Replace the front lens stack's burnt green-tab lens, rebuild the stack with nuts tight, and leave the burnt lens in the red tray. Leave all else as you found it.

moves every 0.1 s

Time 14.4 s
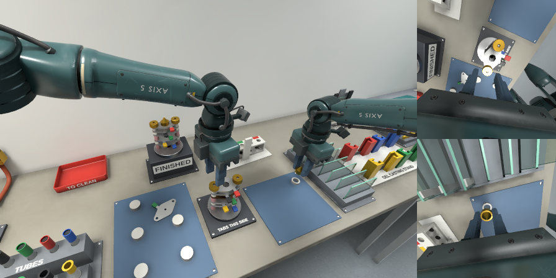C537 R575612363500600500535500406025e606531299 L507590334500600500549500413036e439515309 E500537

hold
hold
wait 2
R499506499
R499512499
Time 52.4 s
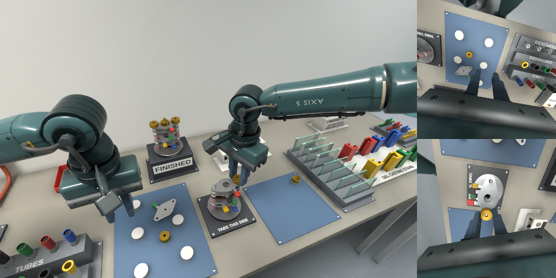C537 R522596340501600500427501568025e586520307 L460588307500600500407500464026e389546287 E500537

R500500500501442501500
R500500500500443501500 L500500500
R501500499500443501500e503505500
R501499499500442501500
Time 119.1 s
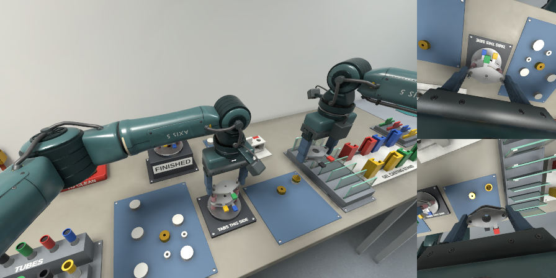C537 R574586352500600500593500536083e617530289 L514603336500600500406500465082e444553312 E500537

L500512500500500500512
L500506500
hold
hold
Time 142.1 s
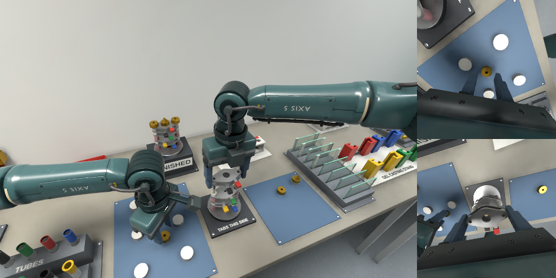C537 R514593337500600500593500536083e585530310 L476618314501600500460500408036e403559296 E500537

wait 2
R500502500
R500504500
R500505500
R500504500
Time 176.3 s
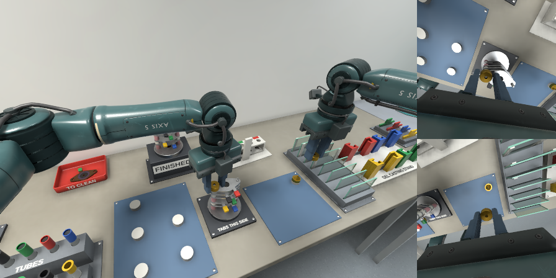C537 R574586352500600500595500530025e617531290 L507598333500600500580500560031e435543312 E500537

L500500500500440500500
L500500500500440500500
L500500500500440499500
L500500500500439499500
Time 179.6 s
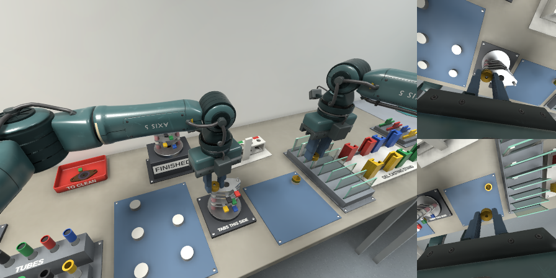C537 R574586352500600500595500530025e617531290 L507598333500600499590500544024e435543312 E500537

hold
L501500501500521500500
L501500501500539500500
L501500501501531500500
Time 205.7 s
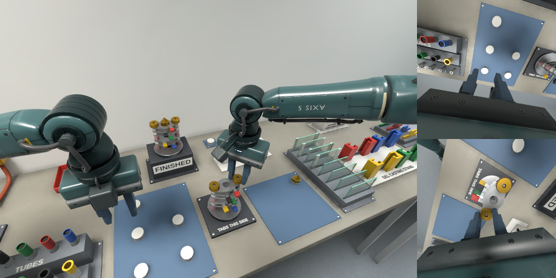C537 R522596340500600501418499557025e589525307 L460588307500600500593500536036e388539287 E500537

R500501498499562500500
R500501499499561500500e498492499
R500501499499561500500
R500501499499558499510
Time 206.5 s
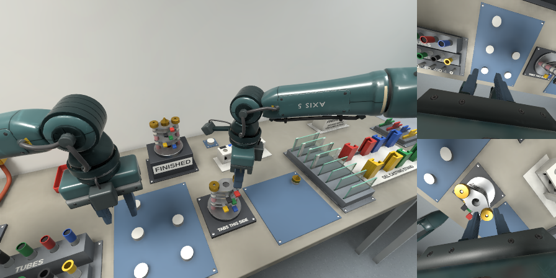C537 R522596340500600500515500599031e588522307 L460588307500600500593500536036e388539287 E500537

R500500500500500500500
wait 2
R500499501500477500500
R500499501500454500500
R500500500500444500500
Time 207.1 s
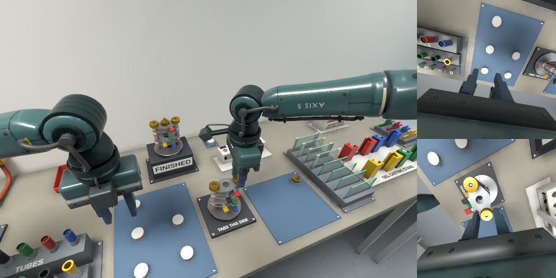C537 R522596340500600500473500596031e588523307 L460588307500600500593500536036e388539287 E500537

R500500500500444501500
R500500500501443501500e502503500
R500500500501443501500
R500500500500443500500
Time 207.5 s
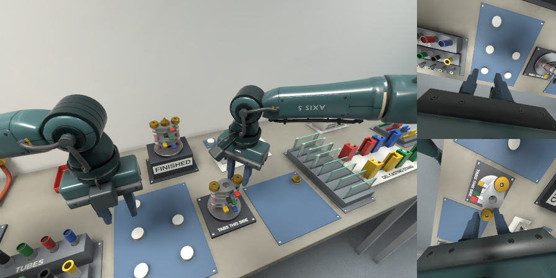C537 R522596340500600500411500546031e589525307 L460588307500600500593500536036e388539287 E500537

R500500500500444500500
R500500500500443501500
R500500500501443501500
R500500500501443500500
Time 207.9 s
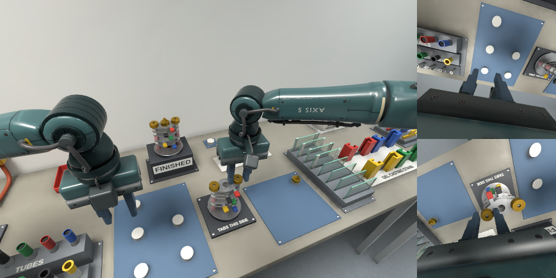C537 R522596340500600500406500466031e590528308 L460588307500600500593500536036e388539287 E500537

R500500500500443500500e500501500
R500500500500444500500
R500500500500444501500
R500500500500444501500
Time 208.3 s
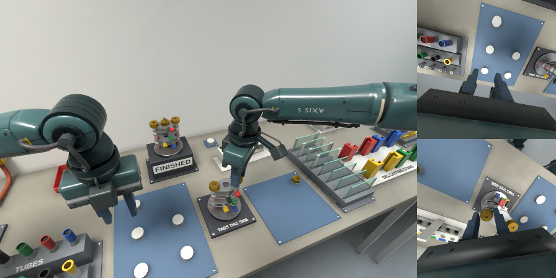C537 R522596340500600500460500408031e590529308 L460588307500600500593500536036e388539287 E500537

R500500500500443501500
R500500500501443500500
R500500500501443500500e500500500
R500500500500443500500
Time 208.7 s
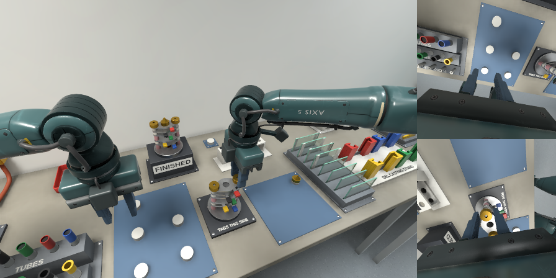C537 R522596340500600500540500408031e590531308 L460588307500600500593500536036e388539287 E500537

R500500500500443500500
R500500500500443501500
R500500500500447501485
R500500500500466500500
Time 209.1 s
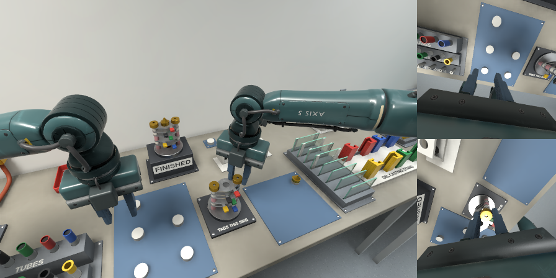C537 R522596340500600500593500462025e591532308 L460588307500600500593500536036e388539287 E500537

hold
hold
hold
hold
R501500499500522500500
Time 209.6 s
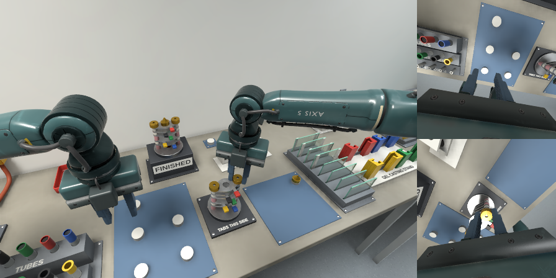C537 R522596340500600500593500464024e590533308 L460588307500600500593500536036e388539287 E500537

R501500499500544499500e499496500
R501500499499553499500
R500500499499554500500
R500500499499555500500e498494500
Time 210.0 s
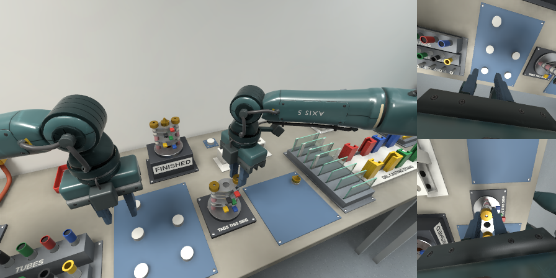C537 R522596340500600500544501410024e590532308 L460588307500600500593500536036e388539287 E500537

R500500499499555499500
R500500499499554499500
R500500499499554500500
R500500499499554500500
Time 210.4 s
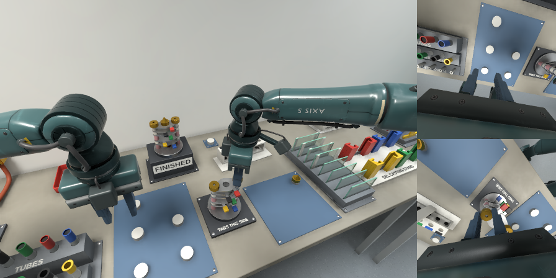C537 R522596340500600501467501406024e590529308 L460588307500600500593500536036e388539287 E500537

R500500499499555500500
R500500500499554500500
R500500500499554500500e498494500
R500500500499554500500
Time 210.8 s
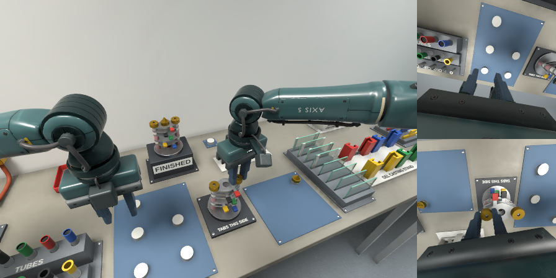C537 R522596340500600500410500457024e589528308 L460588307500600500593500536036e388539287 E500537

R500500500499553500500
R501500500499544500500
R501500500499533500500
R501500500500518500500
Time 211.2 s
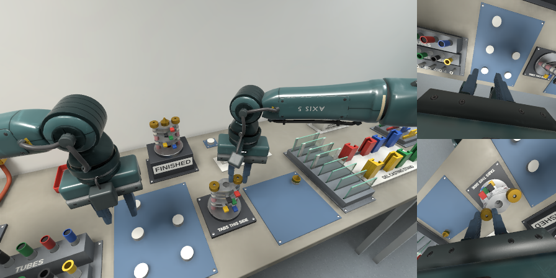C537 R522596340500600500401500512024e589527308 L460588307500600500593500536036e388539287 E500537

R501500500500507500500
hold
hold
R501500500500521500500
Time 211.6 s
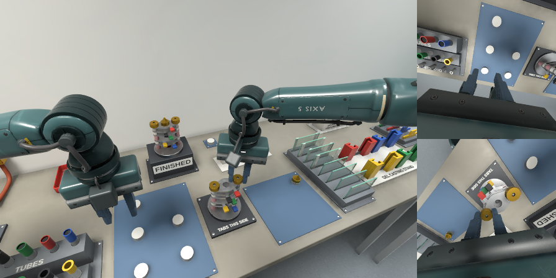C537 R522596340500600500401500517024e589527308 L460588307500600500593500536036e388539287 E500537

R501500500499539499500
R501500500499531499500
hold
hold
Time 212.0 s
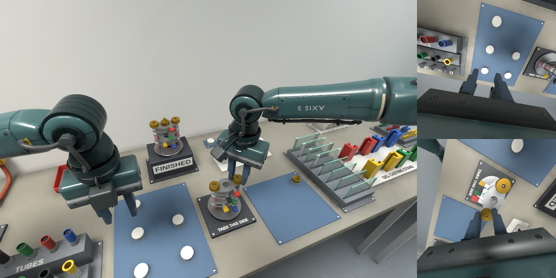C537 R522596340500600500413500549024e589526308 L460588307500600500593500536036e388539287 E500537

R501500500500501500500
hold
R501500500500501500512
hold
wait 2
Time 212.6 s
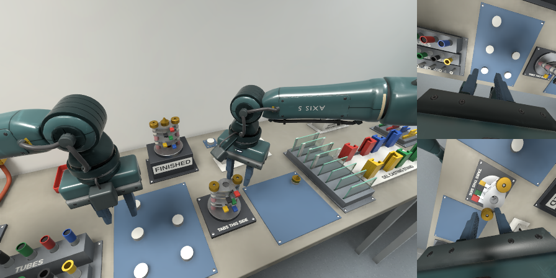C537 R523596340500600500414500550036e589526308 L460588307500600500593500536036e388539287 E500537

R499499500
R499495500
R500491500
R500485500e500490498
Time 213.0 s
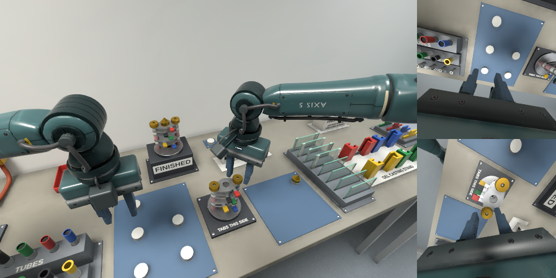C537 R522594340500600500414500550036e589525307 L460588307500600500593500536036e388539287 E500537

R502482501500498500500e501488497
R511483505500489500500
R523486510500478500500
R535493515500464500500
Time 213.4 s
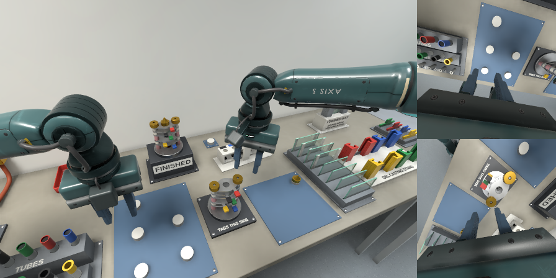C537 R529587343500600500405500530036e592522305 L460588307500600500593500536036e388539287 E500537

R541499517501452500500
R544502518501445500500
R545502518500443500500
R545502519500443500500
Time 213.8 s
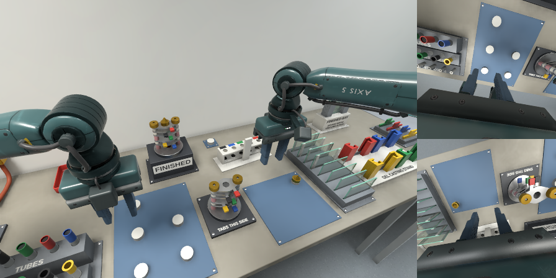C537 R547587351500600500411500454036e602526301 L460588307500600500593500536036e388539287 E500537

R544502519500443500500e517506489
R544504518501444500500e514505491
R542507518501445500500e512507492
R539515516500445500500e509512495
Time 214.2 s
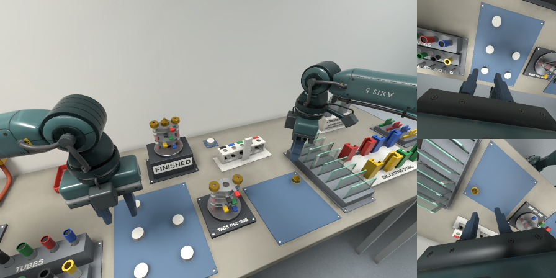C537 R565589358500600500471500404036e609529297 L460588307500600500593500536036e388539287 E500537

R534526514500443500500e506515497
R526538511500450500500
R515546506500464500500
R506542502500480500500
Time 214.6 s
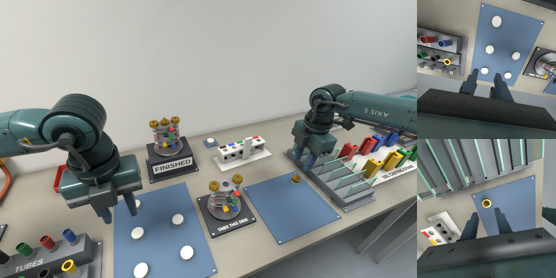C537 R575606362500600499533499405036e610537296 L460588307500600500593500536036e388539287 E500537

R501531500501492500500
R500518500
hold
R500501500500500500500
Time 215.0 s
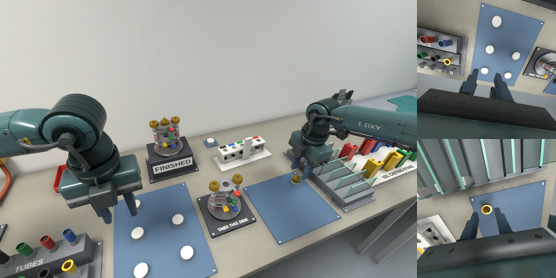C537 R575612362500600500536500407036e610541297 L460588307500600500593500536036e388539287 E500537

hold
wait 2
R500510500
R500520500
R500521499
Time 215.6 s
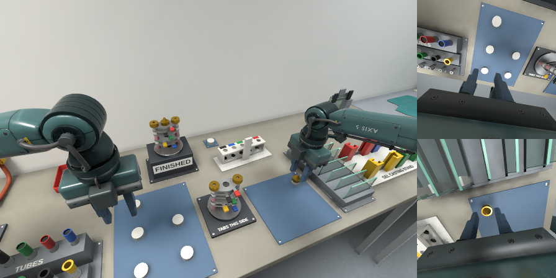C537 R575616362500600500536500407036e609542297 L460588307500600500593500536036e388539287 E500537

R500514499
R500507500
R500503500
hold
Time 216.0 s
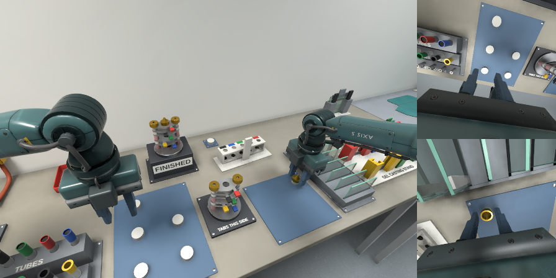C537 R575620362500600500536500407036e609544298 L460588307500600500593500536036e388539287 E500537

R500500500500500500486
hold
hold
hold
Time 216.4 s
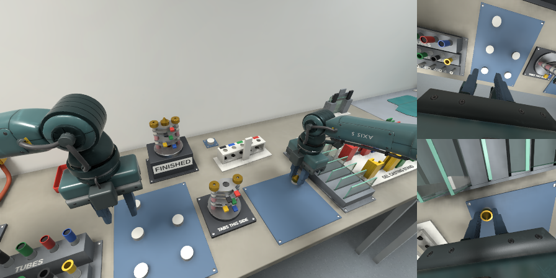C537 R575620362500600500536500407025e609544298 L460588307500600500593500536036e388539287 E500537

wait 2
R500496500
R500492500
R500487500
R500484500
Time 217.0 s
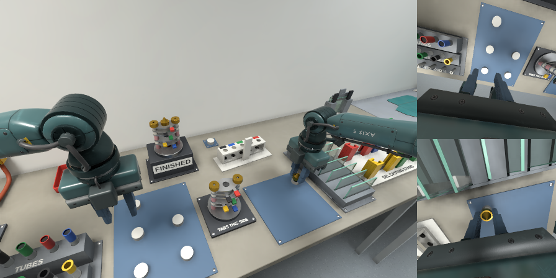C537 R575617362500600500536500407025e609543297 L460588307500600500593500536036e388539287 E500537

R500477500
R500470500
R499460500
R497452499e501477499
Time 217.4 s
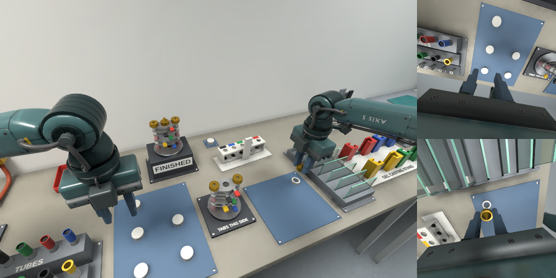C537 R575605362500600500536500407025e610538296 L460588307500600500593500536036e388539287 E500537

R487450496
R476457491
R463472485
R454485482
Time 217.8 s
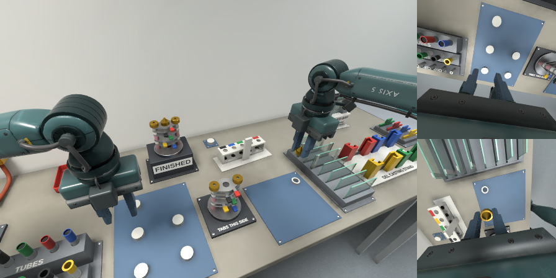C537 R566587358500600500536500407025e609530296 L460588307500600500593500536036e388539287 E500537

R450495480
R450498480
R449500479e481495512
R449500479e478495513
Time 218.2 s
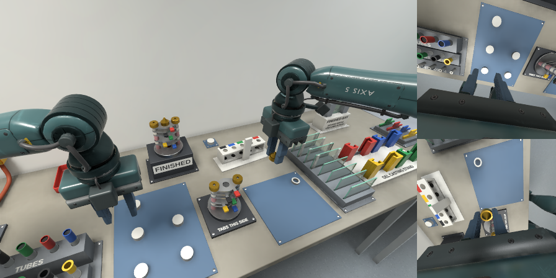C537 R544586349500600500536500407025e602528301 L460588307500600500593500536036e388539287 E500537

R449500479e474495514
R449500480e472497514
R451501481e469497514
R455504482e471499512
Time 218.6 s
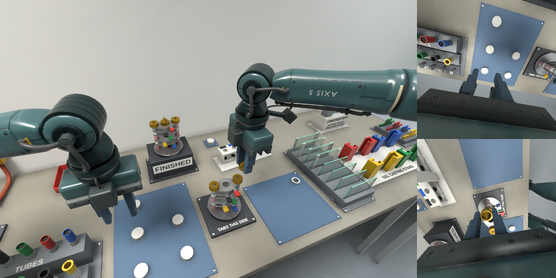C537 R523586341500600500536500407025e590526307 L460588307500600500593500536036e388539287 E500537

R470510487
R486513494
R496510498
hold
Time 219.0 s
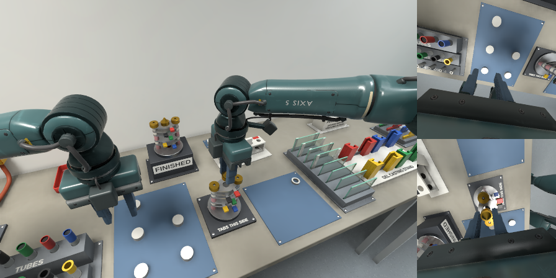C537 R515591337500600500536500407025e584528309 L460588307500600500593500536036e388539287 E500537

hold
hold
hold
R500503500
R499506500
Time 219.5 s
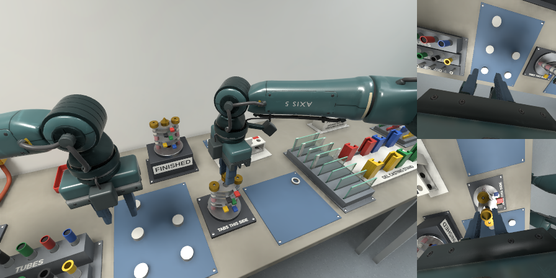C537 R515591337500600500536500407025e584528310 L460588307500600500593500536036e388539287 E500537

R500509500
R500509500
R500508500
R500507499
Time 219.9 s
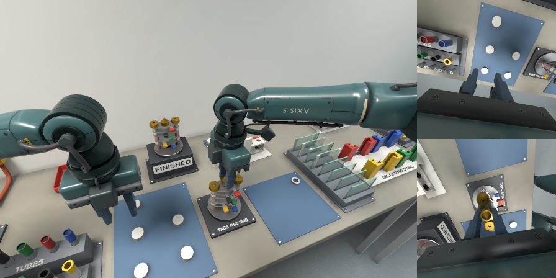C537 R514595337500600500536500407025e584530310 L460588307500600500593500536036e388539287 E500537

R500506500
R500504500
R500502500
hold
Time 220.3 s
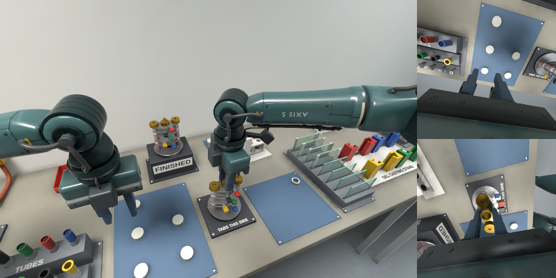C537 R514597337500600500536500407025e584531310 L460588307500600500593500536036e388539287 E500537

hold
R500500500500500500513
hold
hold
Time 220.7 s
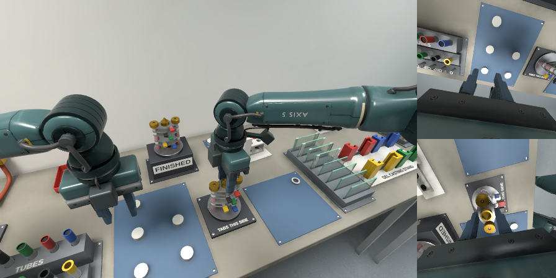C537 R514597337500600500536500407038e584531310 L460588307500600500593500536036e388539287 E500537

hold
R500499500
R500493500
R500485500
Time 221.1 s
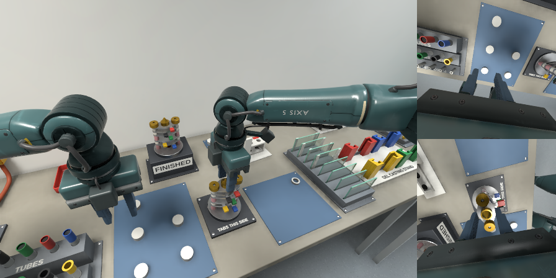C537 R514595337500600500536500407038e584530310 L460588307500600500593500536036e388539287 E500537

R500477500
R501474501500500500522
R510482503
R522493505499500501500
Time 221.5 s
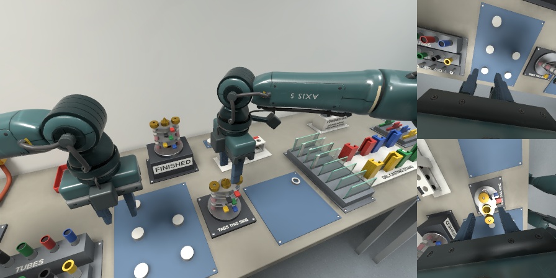C537 R517586338500600500536500407057e586526309 L460588307500600500593500536036e388539287 E500537

R536499509
R544501511
R548501512e532501484
R549501512e531499482
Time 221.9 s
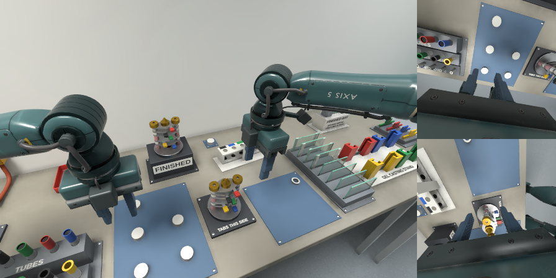C537 R536586342499600499536500407060e598527303 L460588307500600500593500536036e388539287 E500537

R549500512
R550500512
R550500513
R549500512
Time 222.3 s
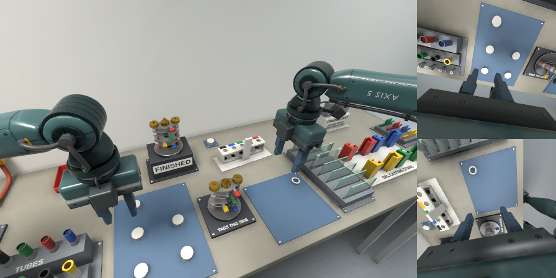C537 R557586348499600499536500407060e610528296 L460588307500600500593500536036e388539287 E500537

R547500512500501499500
R543500511
R533501508
R521500505
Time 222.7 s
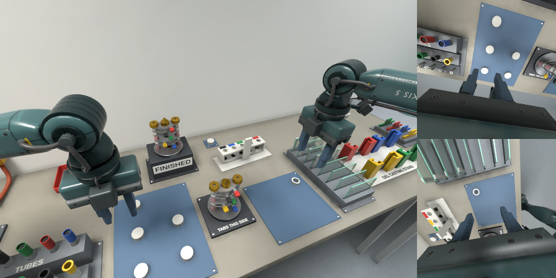C537 R573587352499600499535500406060e616530290 L460588307500600500593500536036e388539287 E500537

R510500502
hold
R500500500
hold
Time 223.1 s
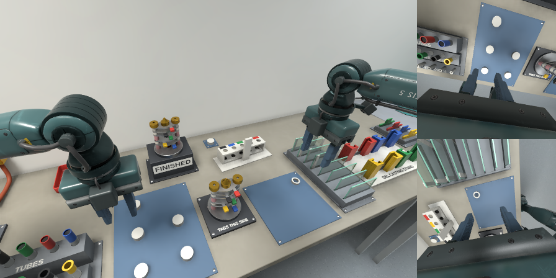C537 R574586352500600499535500406060e617530290 L460588307500600500593500536036e388539287 E500537

hold
hold
hold
hold
